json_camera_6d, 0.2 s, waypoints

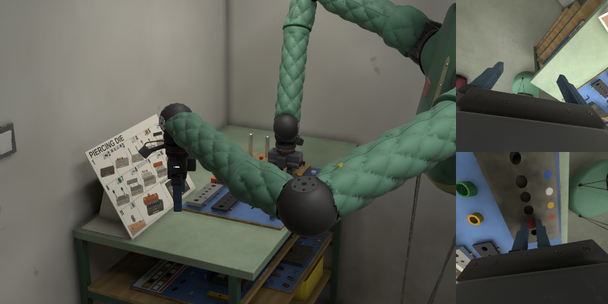R 194 111 2247, 0 94 35, 91 14 -39, 16. L -126 117 1704, 1 94 35, 0 -35 94, 110. Base. Camera 960, 0 -94 -35
{"right": {"position": [0.194, 0.111, 2.247], "rotation": [0.419, -0.321, 0.849, 0.908, 0.144, -0.394], "gripper": 0.016}, "left": {"position": [-0.126, 0.117, 1.704], "rotation": [-1.000, 0.005, 0.005, 0.003, -0.352, 0.936], "gripper": 0.110}, "base": [0.000, 0.000, 0.000]}

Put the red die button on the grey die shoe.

{"right": {"position": [0.195, 0.115, 2.248], "rotation": [0.419, -0.321, 0.849, 0.908, 0.144, -0.394], "gripper": 0.000}, "left": {"position": [-0.125, 0.117, 1.704], "rotation": [-1.000, 0.004, 0.004, 0.003, -0.351, 0.936], "gripper": 0.110}, "base": [0.000, 0.000, 0.000]}
